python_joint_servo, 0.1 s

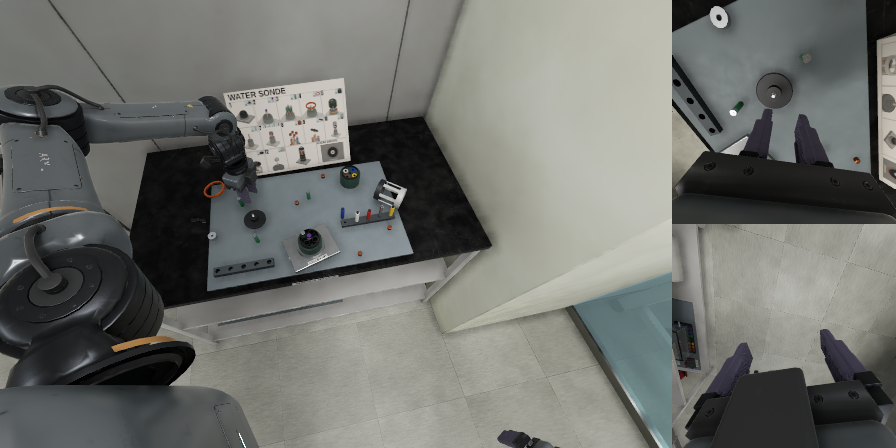R joints 4 1 7 96 1 -101 -8, 454 -300 837, 0 0 -100, 0 -100 0, 94. L joints 77 96 -106 90 -62 2 31, 278 643 918, 0 -1 -100, 81 59 0, 32. Torso joints 503. Base. Head 55 59. Camera 199 55 1620, 29 42 -86, 82 -58 0
right.servo_j([0.076, 0.011, 0.127, 1.678, 0.012, -1.754, -0.140])
right.gripper.move(0.094)
left.servo_j([1.347, 1.674, -1.843, 1.579, -1.075, 0.028, 0.536])
left.gripper.move(0.032)
torso.move(0.503)
base.move(0.000, 0.000, 0.000)
head.move(0.954, 1.037)

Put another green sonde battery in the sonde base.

right.servo_j([0.077, 0.012, 0.127, 1.674, 0.012, -1.752, -0.139])
left.servo_j([1.326, 1.648, -1.909, 1.424, -0.996, 0.104, 0.432])
torso.move(0.504)
